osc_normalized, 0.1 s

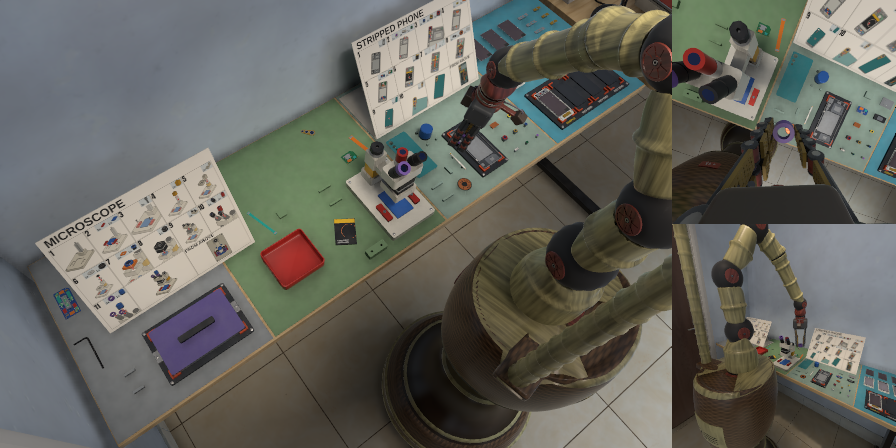R 406 -190 1044, 15 -4 -99, 25 -97 7, 31. Base. Camera 119 619 2092, 29 -35 -89, -73 -68 3

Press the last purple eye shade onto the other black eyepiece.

[0.033, 0.145, 0.061, -0.044, -0.013, 0.189, 1.00, 0.000, 0.000, 0.000]
